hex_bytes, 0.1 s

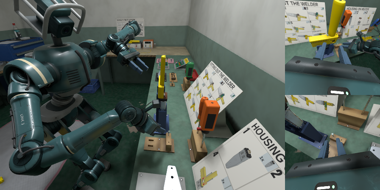R 66 440 469, 63 70 33, 46 0 -89, 24. L -4 236 652, 71 53 -47, -56 1 -83, 40. Base. Camera 552, -1 50 87, 100 3 0

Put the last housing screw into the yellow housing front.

8027FC819800800800C777F08177E38448167D799C800800800
